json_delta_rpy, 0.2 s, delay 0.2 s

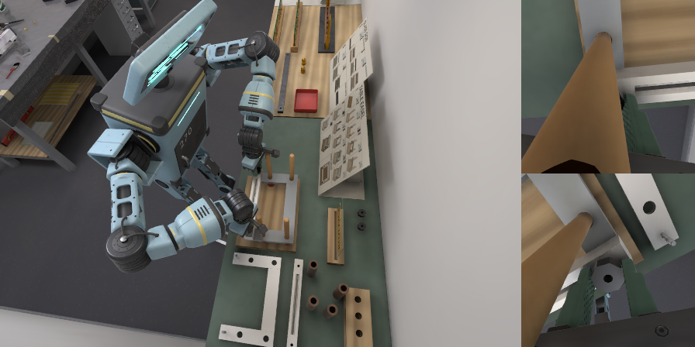R 434 -286 140, 0 0 -100, -12 -99 0, 29. L 381 -42 141, 0 0 -100, -12 -99 0, 29. Base. Camera 678 -568 1084, -25 46 -85, 94 34 -9

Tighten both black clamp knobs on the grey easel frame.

{"right": {"position": {"x": 0.1, "y": -0.5, "z": -0.2}, "rotation": {"roll": 0.0, "pitch": 0.1, "yaw": 18.4}, "grip": 0.37}, "left": {"position": {"x": -0.8, "y": -0.6, "z": -0.3}, "rotation": {"roll": 0.4, "pitch": 0.0, "yaw": 18.5}, "grip": 0.36}}
